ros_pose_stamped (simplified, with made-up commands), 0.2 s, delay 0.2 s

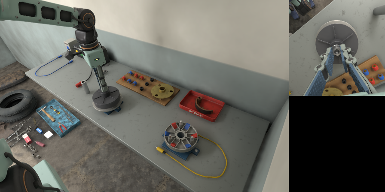R 421 297 118, -1 1 -100, 24 97 0, 18. Camera 164 -288 588, 47 57 -68, 71 -70 -10
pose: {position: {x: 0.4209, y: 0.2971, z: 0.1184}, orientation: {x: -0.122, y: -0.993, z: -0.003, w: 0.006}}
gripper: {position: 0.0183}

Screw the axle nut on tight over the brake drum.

pose: {position: {x: 0.4209, y: 0.2971, z: 0.1144}, orientation: {x: -0.530, y: -0.848, z: 0.000, w: 0.004}}
gripper: {position: 0.0000}
